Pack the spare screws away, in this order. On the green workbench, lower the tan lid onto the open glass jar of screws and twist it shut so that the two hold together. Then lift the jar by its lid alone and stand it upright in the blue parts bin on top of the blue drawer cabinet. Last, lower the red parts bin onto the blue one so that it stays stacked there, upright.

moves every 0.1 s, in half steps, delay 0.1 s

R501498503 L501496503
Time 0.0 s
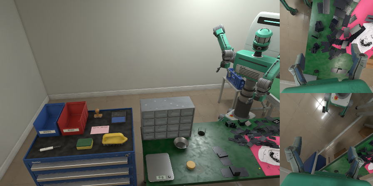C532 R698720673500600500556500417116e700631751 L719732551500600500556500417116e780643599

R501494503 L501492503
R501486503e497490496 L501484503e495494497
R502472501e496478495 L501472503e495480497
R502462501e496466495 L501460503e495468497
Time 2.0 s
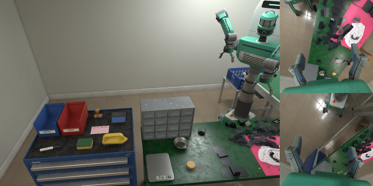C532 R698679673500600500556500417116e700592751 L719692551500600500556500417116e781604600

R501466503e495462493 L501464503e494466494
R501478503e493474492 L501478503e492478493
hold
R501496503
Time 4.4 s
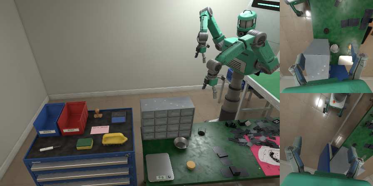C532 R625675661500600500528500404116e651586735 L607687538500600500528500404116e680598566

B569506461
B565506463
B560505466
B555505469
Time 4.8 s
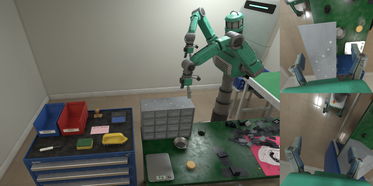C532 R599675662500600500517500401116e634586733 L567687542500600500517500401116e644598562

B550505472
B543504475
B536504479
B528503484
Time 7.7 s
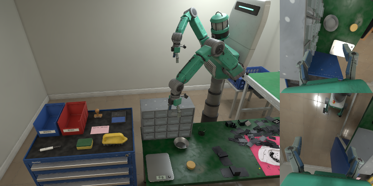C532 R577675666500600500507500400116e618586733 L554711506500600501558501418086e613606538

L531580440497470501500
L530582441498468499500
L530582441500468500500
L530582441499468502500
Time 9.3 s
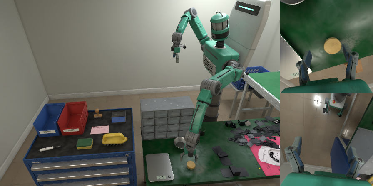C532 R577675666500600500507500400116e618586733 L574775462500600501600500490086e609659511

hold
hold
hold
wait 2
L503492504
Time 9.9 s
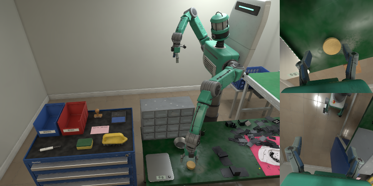C532 R577675666500600500507500400116e618586733 L575775462500600500600500492086e609659511

L503492506
hold
hold
L502494501
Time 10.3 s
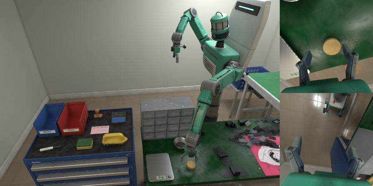C532 R577675666500600500507500400116e618586733 L575775463500600500600500492086e609658511

hold
L507496499
L514498496
L520502493
L521510491
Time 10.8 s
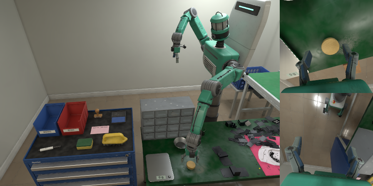C532 R577675666500600500507500400116e618586733 L577775461500600500600500492086e610658510

L517520494
L510526499
L503524502
L501518503
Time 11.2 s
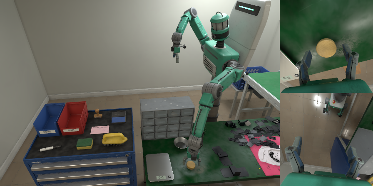C532 R577675666500600500507500400116e618586733 L579781460500600500600500492086e611664509

L501508503
L503500504
hold
hold
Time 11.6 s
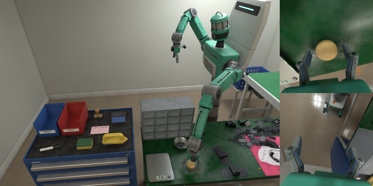C532 R577675666500600500507500400116e618586733 L579783460500600500600500492086e611665509

L502494501500498500460
L502494501500498500460
L503496502500500500460
L503496504
L503496504497500501460
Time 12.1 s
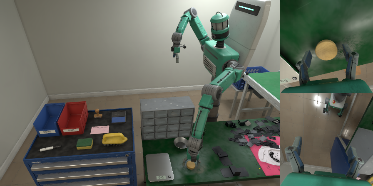C532 R577675666500600500507500400116e618586733 L579783460500600501600500492077e611665509

L501494503497500501460
L501494503500500500490
L502496501500500500490
L503490502500498500490
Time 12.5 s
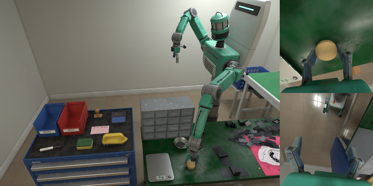C532 R577675666500600500507500400116e618586733 L579783460500600500600500492057e610665509

L503480502500494500500
L505462507500488500500
L508444514500480500500
L515428527500474500500
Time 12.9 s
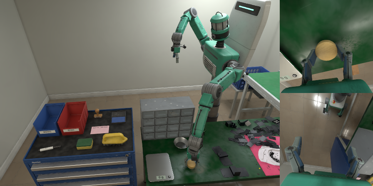C532 R577675666500600500507500400116e618586733 L579778461500600500600500499057e610658509

L525420541500470500500
L539424558500468500500
L554438569501468498500
L567458574501468498500
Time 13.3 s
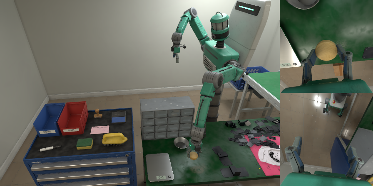C532 R577675666500600500507500400116e618586733 L585763470499600499598501521057e611636514

L576476577501468498500
L583486581501468498500
L586490580501468498500
L582490582501468498500
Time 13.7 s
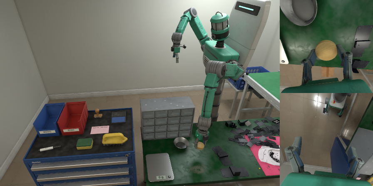C532 R577675666500600500507500400116e618586733 L601759486500600499590501543057e616624515

L576490586503468499500
L564490590500466500500
L549490601500468500500
L534490608501468498500
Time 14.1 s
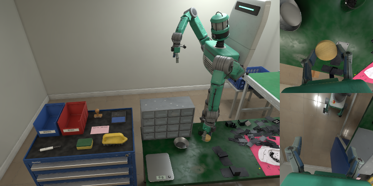C532 R577675666500600500507500400116e618586733 L616757504500600499577501563057e623618513

L523488611501468498500
L518490608500468500500
L515494602502468501500
L513500580502470501500
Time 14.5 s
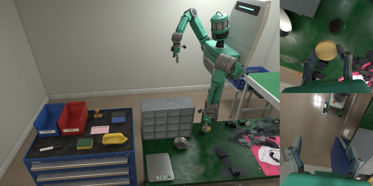C532 R577675666500600500507500400116e617586733 L620756527500600499560501580057e625619510

L509508553502472501500
L504512530502476501500
L502510513500484500500
L503504504500492500500
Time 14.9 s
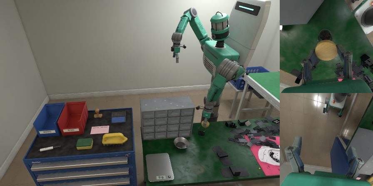C532 R577675666500600500507500400116e617586733 L621758537500600500544500590057e627626505

hold
hold
hold
L496506503
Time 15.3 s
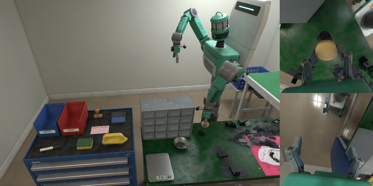C532 R577675666500600500507500400116e617586733 L622759537500600500542500591057e627627504

L491516504
L487526507
L485532506
L491532504
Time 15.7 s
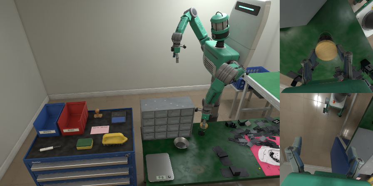C532 R577675666500600500507500400116e617586733 L619764538501600500542500591057e624633504

L496526503
L501516503
L501508503
hold
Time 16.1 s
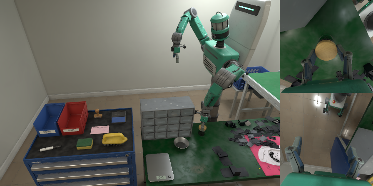C532 R577675666500600500507500400116e617586733 L618769538500600500542500591057e623638503

hold
hold
L503500502500504500500
L503504502500510500500
L502504501500522500500
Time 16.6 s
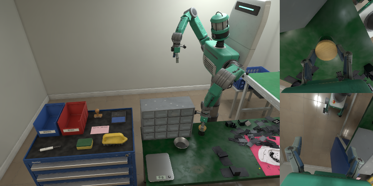C532 R577675666500600500507500400116e617586733 L618770538500600500544500590057e622639503

L502502501500534500500
L503500502500556500500
L503500504500578500500
L502500501500594500500
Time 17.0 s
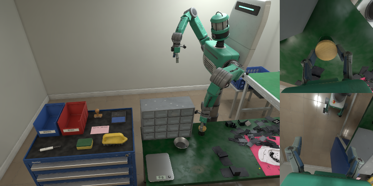C532 R577675666500600500507500400116e617586733 L618770538500600500570500571057e616637509

L502498501500602500500
L503498502500606500500
L503500504500606500500
L503500502498606499500
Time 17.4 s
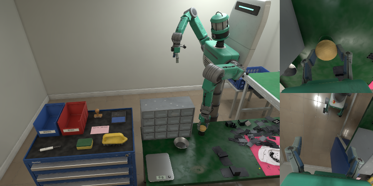C532 R577675666500600500507500400116e617586733 L618770538499600500600501505057e608634519

L503498502498606499500
L503498502501606498500
L503500502501606498500
L503500502500606500500
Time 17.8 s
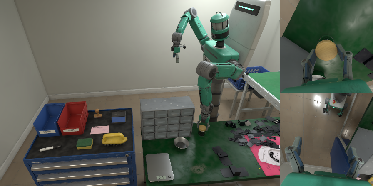C532 R577675666500600500507500400116e617586733 L618770538500600500575501433057e601634528

L505498503498604499500
L503500502498604499500
L503500502500606500500
L504500500500606500500
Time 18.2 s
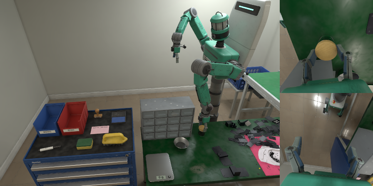C532 R577675666500600500507500400116e618586733 L618770538500600500507500400057e595635539

L504500500500606500500
L504500500498604499500e468524583
L503500502497604501500
L503500502499606502500
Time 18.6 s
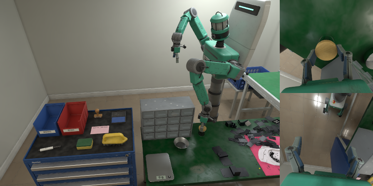C532 R577675666500600500507500400116e618586733 L618770538500600501436500424057e589639555

L504500500500606500500
L503500499500606500500
L502500501500600500500
L502502501499578502500
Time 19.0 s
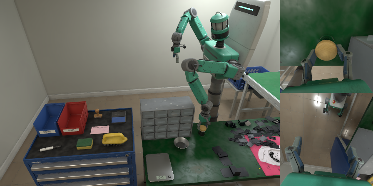C532 R577675666500600500507500400116e618586733 L618770538500600501400500490057e585647573

L502506501499554502500
L503508499500538500500
L503510499500532500500e499518506
L501512498500526500500e498510495
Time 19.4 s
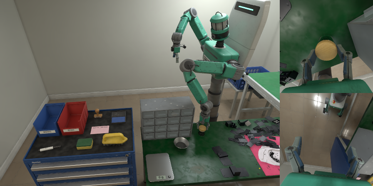C532 R577675667500600500507500400116e618586733 L618771538501600500404500529057e585651580

L501514498500520500500e499510490
L500514500500516500500
L500512500500512500500
L500512500502510501500
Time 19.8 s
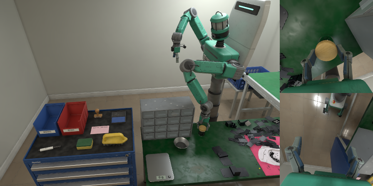C532 R577675667500600500507500400116e617586733 L618771538500600500409500541057e585652580

L500510500500508500500
L500504500
L503498499
L503490499
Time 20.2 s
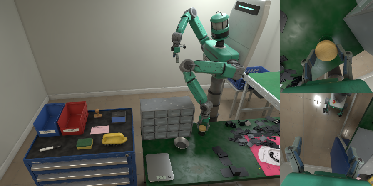C532 R577675667500600500507500400116e617586733 L618771538500600500411500546057e585652581

L502482501
L502474501e505464482
L502466501e509448468
L502470501e508452473
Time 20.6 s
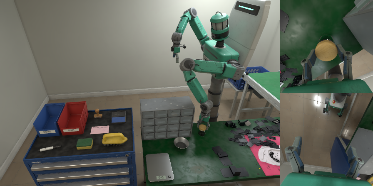C532 R577675666500600500507500400116e618586733 L618767538500600500411500545057e586645578

L502478501e507472488
L502488501e504488493
Le501496498
hold
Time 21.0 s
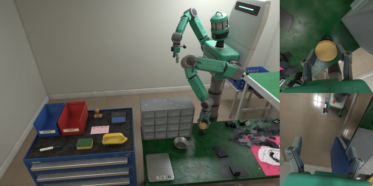C532 R577674666500600500507500400116e618586733 L618764538500600500411500545057e586641577

hold
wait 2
L503498499
hold
hold
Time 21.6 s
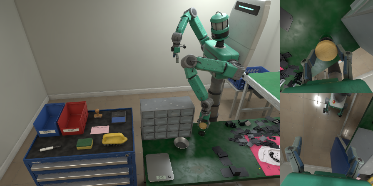C532 R577675666500600500507500400116e617586733 L618764538500600500411501545057e586642577

hold
L501482503500484500500
L501470503500464500500
L502476501500432500500
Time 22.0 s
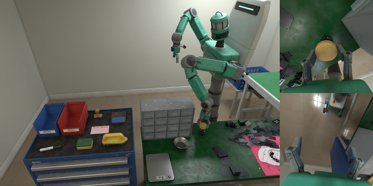C532 R577675666500600500507500400116e617586733 L618762538500600500408500538057e587637574

L502490501502404501500
L503498499500390500500
L502500501500392500500
L502514501500418500500
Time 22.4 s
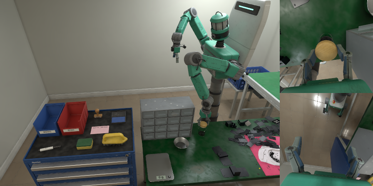C532 R577675666500600500507500400116e617586733 L618760538500600500405500470057e592628558

L502528501500446500500
L503534504500462500500
L503528504500468500500
L501518503499478502500
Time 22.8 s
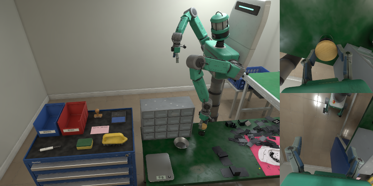C532 R577675666500600500507500400116e617586733 L618767538500600500424501435057e591634551

L502512501
L502506501500498500500
hold
L502498501
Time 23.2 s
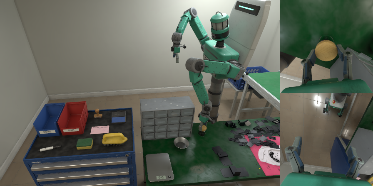C532 R577675666500600500507500400116e617586733 L618769538500600500429500430057e591636550

hold
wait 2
L501500503500504500500
L503504504500510500500
L503504504499522502500
